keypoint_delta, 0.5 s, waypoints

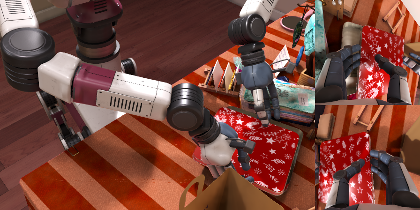R 197 633 432, 60 79 -9, -46 25 -85, 13, tips 0 -16 145, 23 15 146, 0 15 146, -23 15 147. L 290 628 598, 27 79 -56, -44 -42 -80, 34, tips 0 27 145, 23 -25 147, 0 -25 147, -23 -26 146. Camera 716, 0 70 72, 100 0 0

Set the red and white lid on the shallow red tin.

R502510499507495508504499500t500500500i500500500m500500500r500489495 L498505496503499498506502506t500500500i500500500m500500500r500511498
